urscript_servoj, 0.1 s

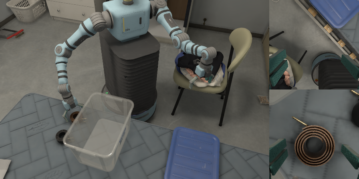R joints -26 53 74 73 -41 -36, 225 -507 26, 28 6 -96, 20 -98 0, 120. L joints 66 0 45 0 -111 0, 552 212 300, 0 0 -100, 0 -100 0, 120. Torso joints 128. Camera 1195 -552 1216, -62 31 -72, 45 89 0
servoj([-0.4568, 0.9243, 1.2848, 1.2788, -0.7104, -0.6274]) # right
rq_move(0) # right
servoj([1.1490, -0.0003, 0.7841, -0.0003, -1.9326, 0.0000]) # left
rq_move(0) # left
set_torso([0.128])

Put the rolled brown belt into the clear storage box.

servoj([-0.4577, 0.9217, 1.2871, 1.2651, -0.7081, -0.6165]) # right
servoj([1.1485, -0.0007, 0.7827, -0.0007, -1.9313, 0.0001]) # left
